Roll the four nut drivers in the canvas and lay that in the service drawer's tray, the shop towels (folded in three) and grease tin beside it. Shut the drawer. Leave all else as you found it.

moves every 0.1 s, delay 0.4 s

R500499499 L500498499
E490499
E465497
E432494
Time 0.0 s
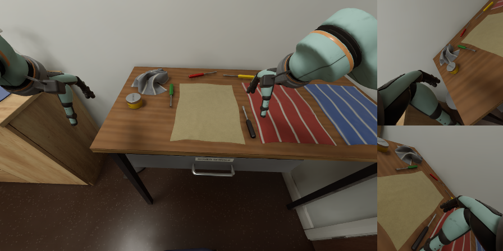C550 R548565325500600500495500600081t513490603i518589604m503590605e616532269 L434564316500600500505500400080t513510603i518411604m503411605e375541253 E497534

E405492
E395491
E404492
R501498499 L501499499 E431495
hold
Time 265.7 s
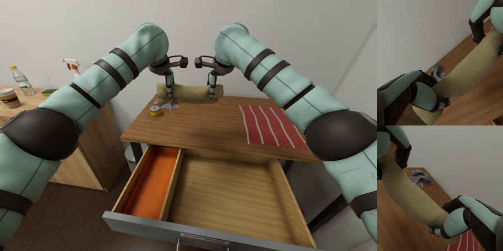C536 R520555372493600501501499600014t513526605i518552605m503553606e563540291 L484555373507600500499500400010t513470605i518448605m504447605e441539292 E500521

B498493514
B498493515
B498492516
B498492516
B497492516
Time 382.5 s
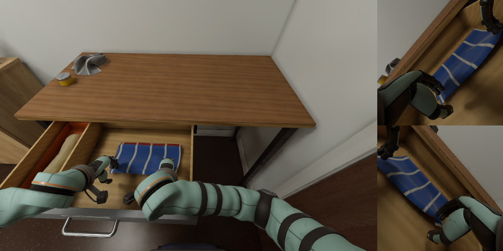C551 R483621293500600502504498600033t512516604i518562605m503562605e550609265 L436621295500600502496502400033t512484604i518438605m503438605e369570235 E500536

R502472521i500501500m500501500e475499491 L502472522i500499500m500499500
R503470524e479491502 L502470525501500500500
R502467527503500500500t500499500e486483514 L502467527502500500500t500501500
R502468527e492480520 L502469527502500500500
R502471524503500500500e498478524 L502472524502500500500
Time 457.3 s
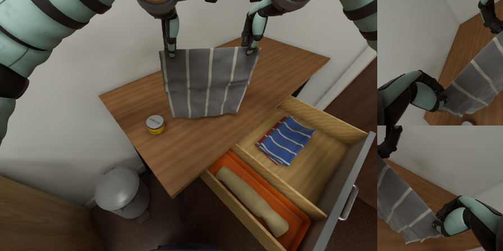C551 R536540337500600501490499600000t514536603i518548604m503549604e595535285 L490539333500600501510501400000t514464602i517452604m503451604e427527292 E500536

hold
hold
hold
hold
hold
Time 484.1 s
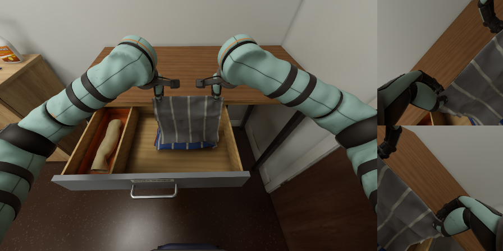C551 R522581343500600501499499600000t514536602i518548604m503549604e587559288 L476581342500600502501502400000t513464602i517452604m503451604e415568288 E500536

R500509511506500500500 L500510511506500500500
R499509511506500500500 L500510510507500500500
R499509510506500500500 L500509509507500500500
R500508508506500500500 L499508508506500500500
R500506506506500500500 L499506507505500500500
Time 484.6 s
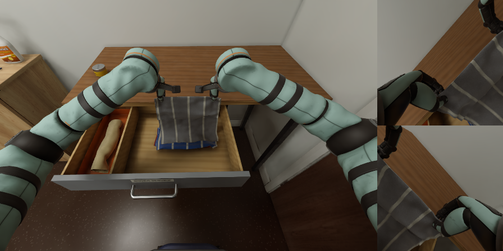C551 R522587350500600508499492600000t514536602i518548604m503549604e586565288 L476587349500600508501508400000t513464602i517452604m503451604e416572287 E500536

R500504504505500500500 L500504505504500500500
R500502502 L500502502503500500500
R500500501 L500500500
R500499499501500501500
L500498499
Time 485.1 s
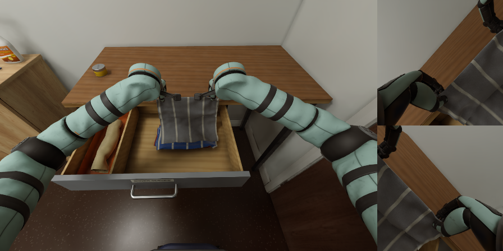C551 R522592355500598519499481598000t514536602i518548604m503549604e586569287 L476592355500598519501519402000t513464602i517452604m503451604e416576285 E500536

hold
R500498499
hold
R500498500
hold
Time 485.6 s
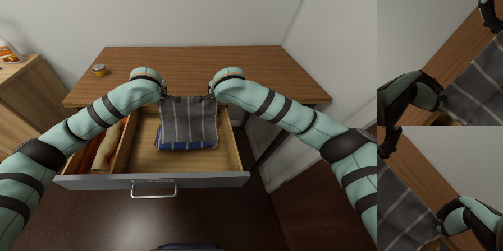C551 R522593356499598521499479598000t514536602i518548604m503549604e586569286 L476593355500598520501520402000t513464602i517452604m503451604e416576285 E500536

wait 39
R500499498503500500500 L500499498503500500500
R500500497506500500500 L500501497506500500500
R500502496509500500500 L500503496509500500500
R500505495510500500500 L500504496511500500500
R500506495510500500500 L500505495511500500500
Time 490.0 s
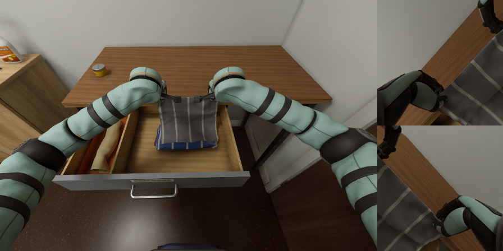C551 R522593356499598521499479598000t514536602i518548604m503549604e586570286 L476593355500598521501521402000t513464602i517452604m503451604e415577285 E500536

R500506495510500500500 L500506495509500500500
R500505495508500500500 L500505494507500500500
R500505494505500500500 L501505493505500500500t501494498
R500506492504500500500 L500506493504500500500
R500506491504500500500 L500506492504500500500
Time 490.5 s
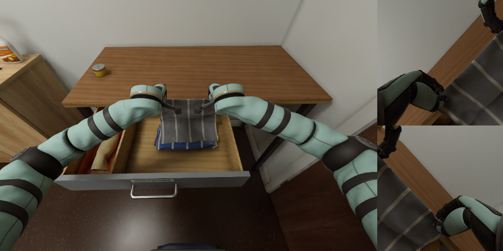C551 R522596355500593538499462593000t514536602i518548604m503549604e589576283 L476596354500592538501538408000t513464602i517452604m503451604e412582281 E500536

R500506491503500500500 L500506491503500500500
R500506491502500500500 L500507491503500500500
R500507491502500500500 L500507491
R500507491 L500507491
R500507491 L500507491
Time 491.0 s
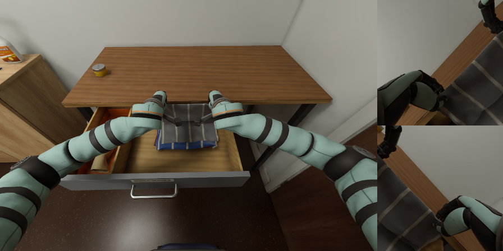C551 R522600352500589546499454589000t514536602i518548604m503549604e591580280 L476600351500589546501546411000t513464602i517452604m503451604e410586277 E500536

R500508490 L500508490
R500508490499500500500 L500508490499500501500e499503498
R500508491498500500500 L500508491e499502498
R500508491498500500500 L500507491498500500500e500503497
R500507490498500500500 L501507490e500504496
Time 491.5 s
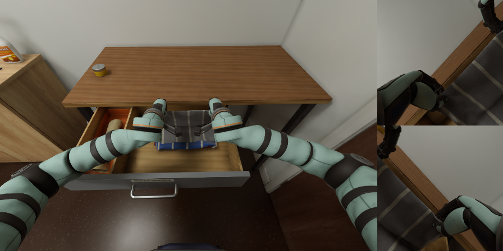C551 R522604348499588548499452588000t514536602i518548604m503549604e592584277 L476604347500588548501548412000t513464602i517452604m503451604e409590274 E500536

R500507490498500500500 L500508490498500500500
R500508490498500500500 L500508490
R500508491 L500508490498500500500
R500507491499500500500 L500507491
R500507490498500500500 L500507491498500500500
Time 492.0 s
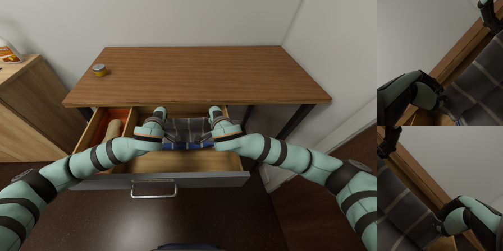C551 R522609343499589545499455589000t514536602i518548604m503549604e593587275 L477609342499589546501546411000t513464602i517452604m503451604e408593272 E500536

R500506491e502501499 L501506491
R500506492498500500500 L501506491498500500500
R501506492498500500500 L500506492
R500505491498500500500 L500505492498500500500
R500505491498500499500 L500505492498500500500
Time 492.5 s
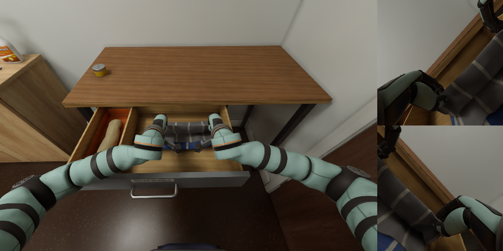C551 R522614338499590543499457590000t514536602i518548604m503549604e594590273 L476614337499591543501543409000t513464602i517452604m503451604e408596269 E500536

R500505493498500500500 L500505492498500500500e499500498
R500504494498500500500 L500504493498500500500
R500503495 L500503495
R500502496499500500500 L500502497499500500500
L500500498
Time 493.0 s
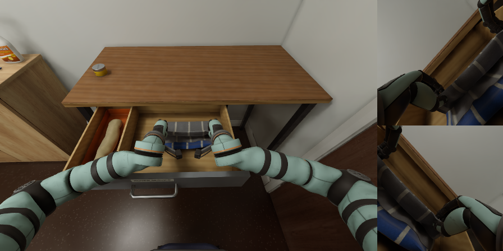C551 R522618334500592539499461592000t514536602i518548604m503549604e594591271 L477618333499592539501539408000t513464602i517452604m503451604e407597267 E500536

hold
hold
hold
hold
hold
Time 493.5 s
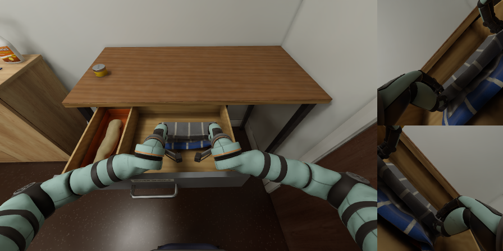C551 R522620332500593537499463593000t514536602i518548604m503549604e594592270 L477620331499593537501537407000t513464602i517452604m503451604e407598266 E500536

R500498499499500500500 L500498499499500500500
R500498498498500500500 L500498499498500500500
R500498498497500500500t500506498 L500498498497500500500
R500498498496500500500i500494499 L500498498496500500500
R500498498496500500500t500503499i500496499m500499500 L500498498496500500500t500497499i500504499m500501500
R500498498496500500500t499495501i500501500m500502501 L500498497496500500500t500505501i500499500m500498501
R500498497495500500500t499490501i500505500m500505501 L500498497496500500500t500511502i500495501m500496501
R500498497496500500500t499491502i500505501m500503501 L500498497496500500500t500511502
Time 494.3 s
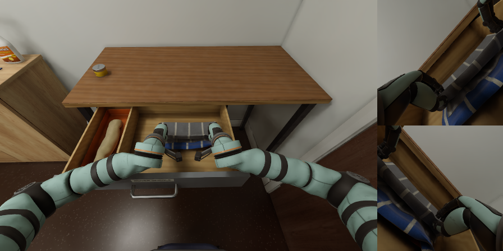C551 R522620331499595532499468595000t514536603i518548605m503549604e594592271 L477620331499595532501532405000t513464602i517452604m503451604e408598267 E500536

R500498497496500500500t500489501i500508501m500507500 L500498497496499500500t500511502i500492501m500494501
R500498496496500500500t500495501i500503501m500503501 L500498496496499500500t500505501i500497501m500497501
R500498496496500500500t500492500i500507500m500507500 L500498496496500500500t500507500i500494500m500493500
R500498496496500500500t500498500i500502500m500501500 L500498496496500499500t500502500i500499500m500498500
R500498495496500499500t500494500i500506500m500505500 L500498495496500500500t500506500i500495500m500495500
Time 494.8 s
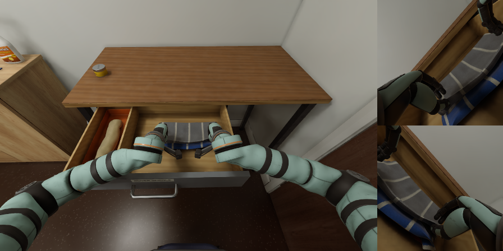C551 R522620330499597525499475597014t513526604i518553605m503553605e593591271 L477620330499597526501526403015t513474604i517446605m503447605e409598267 E500536

R500498495496500499500t500498500i500501500m500501500 L500498495496500500500t500501500i500499500m500499500
R500498495496500500500t500496500i500504500m500504500 L500498495496500500500t500504500i500496500m500496500
R500498495496500500500t500498500i500501500m500501500e501496503 L500498494496500500500t500501500i500499500m500499500e500497503
R500498494496500500500t500498500i500502500m500503500 L500498494496500500500t500503500i500497500m500498500
R500498494497500500500 L500498494496500500500
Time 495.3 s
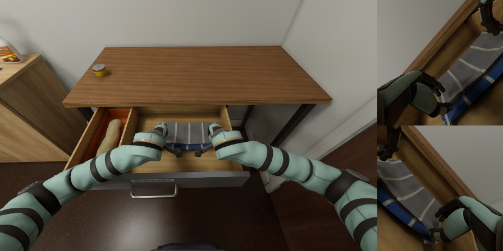C551 R522620328500598518499482598028t513519605i518560605m503559605e593591272 L477620327500598518501518402028t513481605i517441606m503440605e410598268 E500536

R500498493497500500500t500499500m500501500 L501498494496500500500
R500498493496500500500 L500498494497500500500
R500498493496500500500 L500498493497500500500
R500497493496500500500 L500497493496500500500
R500496494497500500500 L500496494496500500500
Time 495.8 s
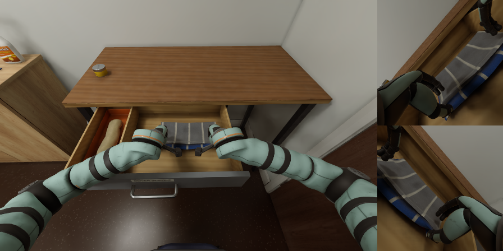C551 R522620325500599510499490599033t512517605i518562605m503562605e593590273 L477620324500600510501510400033t513484605i517438606m503438605e410598268 E500536

R500495496497500500500 L500495495497500500500
R500493500496500500500 L500493499497500500500
R500491504496500500500 L500491503496500500500
R499488508496500500500 L501488506496500500500
R499485509497500500500 L500486508497500500500
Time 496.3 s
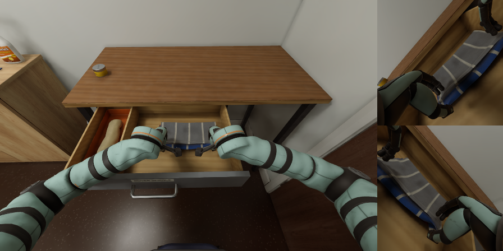C551 R523619322500600504499496600033t512517605i518562605m503562605e593590273 L477619321500600504501504400033t513484605i517438606m503438605e411599268 E500536

R500484509498500500500 L500483510498500500500
R501482507498500500500 L499482510498500500500t500501500i500499500m500499500
R502480505 L498479510
R502479502 L496476510t500502500i500498500m500498500
R503477501501500500500 L493472511501500500500t500502500i500498500m501497500
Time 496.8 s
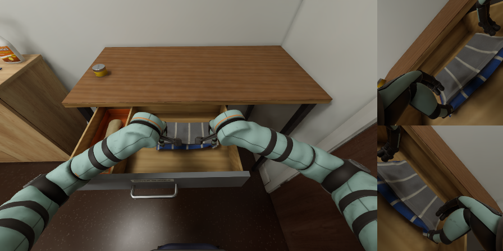C551 R522613326500600497499503600033t512517605i518562605m503562605e591585277 L477613325500600498501498400033t513484605i517438606m503438605e414595273 E500536

R505475501 L491470511502500500500t500502500
R506474501502500500500 L489469512t500504500i500497500m500496500
R507475501 L487470513501499500500t500502500i500498500m500498500
R508477501501500500500 L487472513502499500500t500505500i500495500m500496500
R509478500502500500500 L486475512t500502500i500498500m500499500
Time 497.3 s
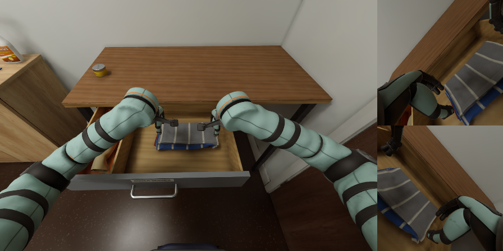C551 R524602328500600497499503600033t512517605i518562605m503562605e592578280 L474600331500600498501498400038t513486605i518435606m504435605e414587279 E500536

R512480498503500500500 L484478513502500500500t500506500i500495500m500495500
R516482495503500499500 L482480514503499500500t500502500i500498500m500498500
R521482492503500499500 L480481515503498500500t500507500i500493500m500493500
R525481490504500500500 L477481517502497501500t500502500i500498500m500497500
R528482488504500500500 L475482517503496501500t500507500i500493500m500493500
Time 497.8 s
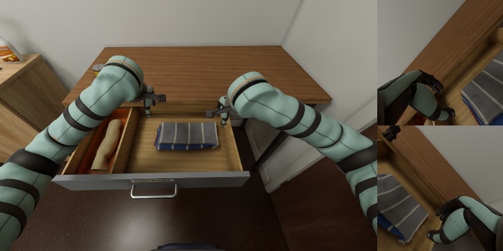C551 R529590329499600501499499600033t512517605i518562605m503562605e596571281 L466586339500600500502500400046t512490605i518431606m504431605e411579282 E500536

R530484486505501500500 L474483517503496500500t500503500i500497500m500497500
R530485486505501500500e525496478 L474484516503497500500t500508500i500492500m500492500
R529486486504501500500e523497477 L476486515503497501500t500504500i500497500m500497500
R526488487504501500500 L478488514503496501500t501507500i500494500m500493500
R522489489504500499500 L481490511502497500500m500496500
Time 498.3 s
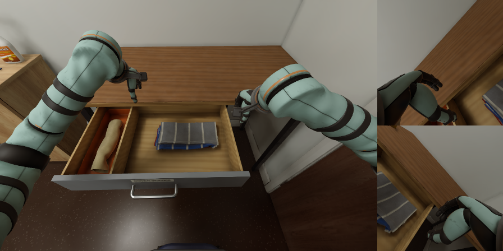C551 R545580323500599511499489599033t512517605i518562605m503562605e609566273 L452576350500600505508505400062t512498605i518423606m503423606e407573283 E500536

R516492491502500499500 L487492507502498500500t500504500i500496500m500495500
R510495494501501500500 L492494504
R505497497 L496497501501499500500
hold
hold
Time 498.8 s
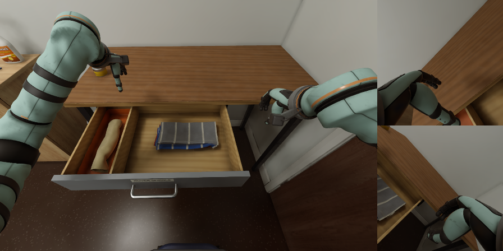C551 R556575318500599517500483599033t512517605i518562605m503562605e621563260 L442571357499600508513508401077t513506605i518416606m503416606e404570283 E500536

L499498499
hold
B501505498
B502515495
B504527492
B506537489
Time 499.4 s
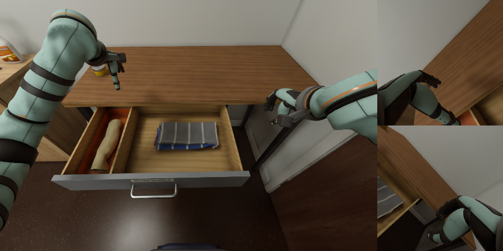C551 R557575317500599517501483599033t512517605i518562605m503562605e622562259 L441571358499600509514509401079t512506604i518415606m503415606e404569282 E500536

B507546485
B509553483
B510559481
B510563480
B510564480
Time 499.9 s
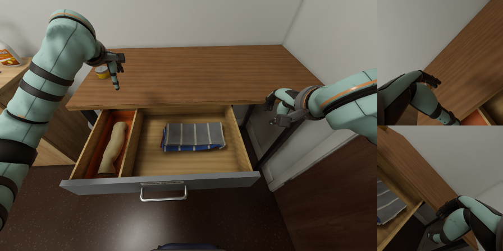C551 R557575317500599517501483599033t512517605i518562605m503562605e621562260 L441571358499600509514509401079t512506604i518415606m503415606e403569282 E500536

B511564480
B511563480
B509559481
R501499499 B508553483
B507545486
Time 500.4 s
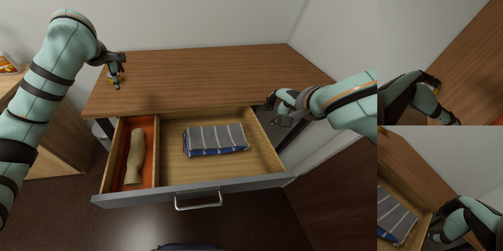C551 R557574317500599517501483599033t512517605i518562605m503562605e622562259 L441571358499600509514509401079t512506604i518415606m503415606e404569283 E500536

B506536489
B504525492
B502514495
L504497498
hold
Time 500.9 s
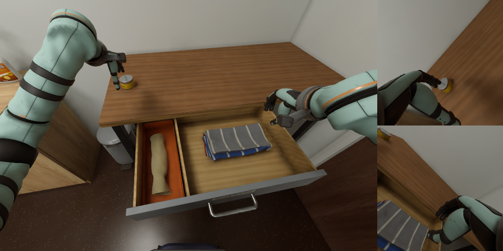C551 R558574317500599517501483599033t512517605i518562605m503562605e624562259 L442571358499600509514509401079t512506604i518415606m503414606e407569282 E500536

hold
hold
hold
L497501506t500501500
L496502515500499500500i500498500m500499500
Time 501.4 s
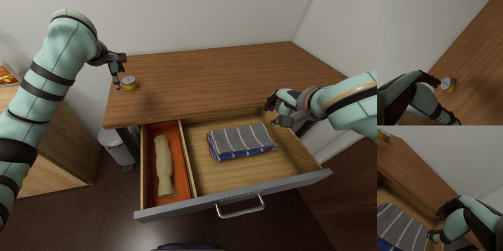C551 R557575317500599517501483599033t512517605i518562605m503562605e621562259 L441571358499600509514509401079t512506604i518415606m503414606e404569283 E500536

L495505526
L493508535499498500500t500501500m500499500
L491511539
L490512539500498500500t500501500i500499500m500499500
L491513533
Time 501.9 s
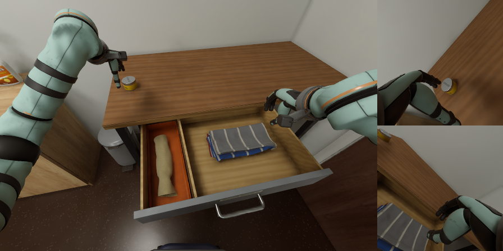C551 R558575317500599517501483599033t512517605i518562605m503562605e622562259 L439573367499600508515508401080t512507604i518414605m503414606e407568285 E500536

L493513525
L495515515502499500500
L497516508
L498517504
L499517503
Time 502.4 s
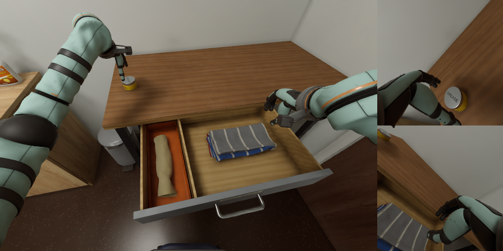C551 R558575317500599517501483599033t512517605i518562605m503562605e622562259 L435580384499600506517506402080t512508604i518413605m503413606e418561291 E500536

L499516501
L499515500
L499513499
L500512499
L500509499
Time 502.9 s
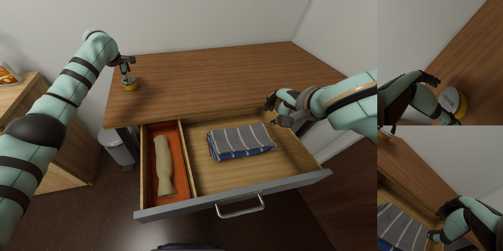C551 R558575317500599517501483599033t512517605i518562605m503562605e622562259 L434590387499600507518507402080t512508604i518413605m503413606e420564291 E500536

L500505498
L500502498
hold
hold
hold
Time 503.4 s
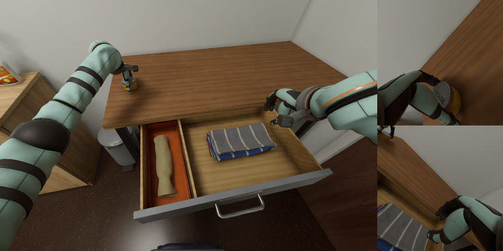C551 R558575317500599517501483599033t512517605i518562605m503562605e622562259 L434597388499600507518507402080t512508604i518413605m503413606e420567290 E500536

hold
hold
L499498497
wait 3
L500498498t500493500i500504500m500504499
hold
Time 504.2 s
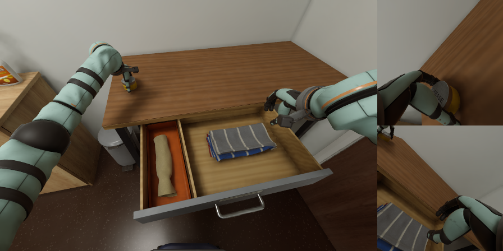C551 R558575317500599517501483599033t512517605i518562605m503562605e622562259 L434597388499600507518507402080t512508604i518413605m503413606e420567290 E500536

Lt500494500i500504500m500504500
Lt500495500i500505500m500505500
Lt500494500i500505500m500506500
Lt500494500i500505500m500505500
Lt500494500i500505500m500505500
Lt500494500i500505500m500505500
Lt500495500i500505500m500505500
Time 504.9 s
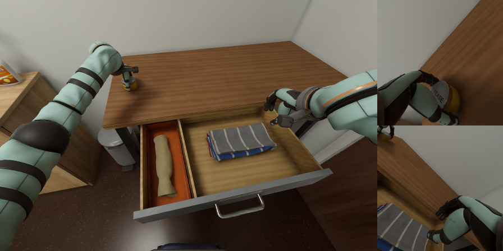C551 R558575317500599517501483599033t512517605i518562605m503562605e622562259 L434597387499600507518507402068t512500604i518420605m503419605e420567290 E500536

Lt500501500i500505500m500505500
Lt500501500i500501500m500505500
Lt500495500i500502500m500501500
Lt501487500i500505500m500501500
Lt501480499i500509500m500502500
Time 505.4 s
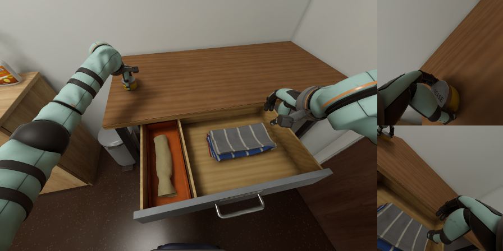C551 R558575317500599517501483599033t512517605i518562605m503562605e622562259 L434597387499600507518507402054t512493604i518427605m503427605e420567290 E500536

Lt501481498i500510499m500505499
Li499512499m500506499
Lm500507499
hold
hold
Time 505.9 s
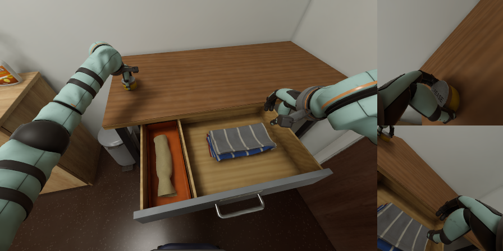C551 R558575317500599517501483599033t512517605i518562605m503562605e622562259 L434597387499600507518507402051t513491605i518427605m503427605e420567290 E500536

L500495498
L500492497
L500487497
L500484496
L501484495
L501485494
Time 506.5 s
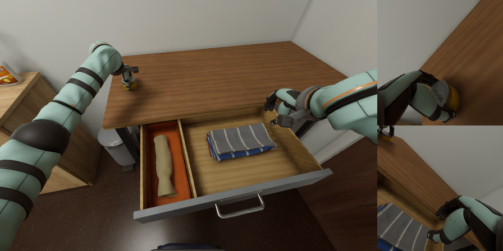C551 R558575317500599517501483599033t512517605i518562605m503562605e622562259 L434596387499600507518507402051t513491605i518427605m503427605e420567290 E500536

L505487491500501500500
L510490487500503500500
L517491481501505500500
L524491476502507500500
L529492472502508500500e492512493
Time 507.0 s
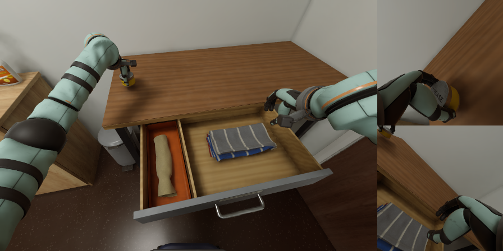C551 R558575317500599517501483599033t512517605i518562605m503562605e622562259 L436589385499600507517507402051t513491605i518427605m503427605e418566290 E500536

L531493470502508500500e494511494
L532495469501507500500e498511495
L532497470501507500500
L532498471501506500500
L533499470500505499500
